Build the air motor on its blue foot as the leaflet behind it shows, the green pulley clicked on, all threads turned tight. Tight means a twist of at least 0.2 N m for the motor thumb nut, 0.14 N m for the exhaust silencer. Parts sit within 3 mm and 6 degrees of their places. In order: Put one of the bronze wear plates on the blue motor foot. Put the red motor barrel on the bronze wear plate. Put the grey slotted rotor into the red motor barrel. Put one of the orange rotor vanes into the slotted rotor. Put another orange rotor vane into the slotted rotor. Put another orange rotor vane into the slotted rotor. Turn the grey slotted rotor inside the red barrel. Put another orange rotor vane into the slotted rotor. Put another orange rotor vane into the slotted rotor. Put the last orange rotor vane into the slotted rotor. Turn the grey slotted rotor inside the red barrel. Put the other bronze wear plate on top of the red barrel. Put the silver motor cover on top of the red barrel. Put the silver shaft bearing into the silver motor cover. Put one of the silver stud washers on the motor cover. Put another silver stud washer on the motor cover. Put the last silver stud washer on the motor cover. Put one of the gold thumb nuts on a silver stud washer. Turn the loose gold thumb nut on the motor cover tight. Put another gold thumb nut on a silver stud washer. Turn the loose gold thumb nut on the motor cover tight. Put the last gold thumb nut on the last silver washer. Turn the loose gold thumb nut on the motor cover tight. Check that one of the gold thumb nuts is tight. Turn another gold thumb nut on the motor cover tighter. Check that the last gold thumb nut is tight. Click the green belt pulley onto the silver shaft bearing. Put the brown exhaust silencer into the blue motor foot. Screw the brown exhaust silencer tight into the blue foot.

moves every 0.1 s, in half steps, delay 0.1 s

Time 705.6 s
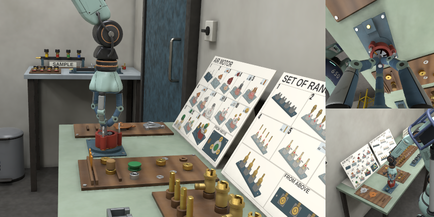C513 R463573519499600500578501438004t500491646i509506647m490505646e412443501

R500498500500516500500
R500500500500514500500
hold
hold
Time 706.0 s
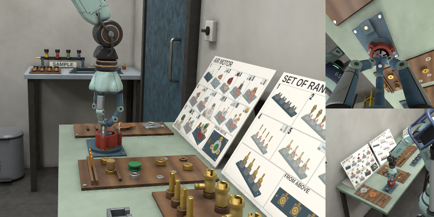C513 R463573519499600500573501432004t500491646i509506647m491505646e412443501

R500498500t500509495i487490492m514495492
Rt500503499i496497498m505499498
Rt500499500i501501500m499501500
Rt500497500i503502500m497502500
Rt500495499i504502499m496502499
Rt500490500i509505499m492505500
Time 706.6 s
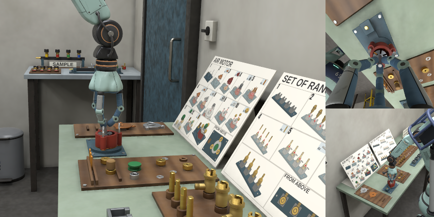C513 R462573519499600500573500432010t500488646i511507647m488507646e412443501

Rt500492501i507503500m494504501
Rm496502501
hold
hold
R500480500
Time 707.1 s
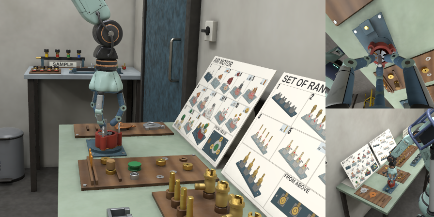C513 R463573519499600500573501432025t500479647i518510647m482510647e412443501

R500458496500498500500
R498450478500484500500
R497456457500466500500
R498472440500436500500
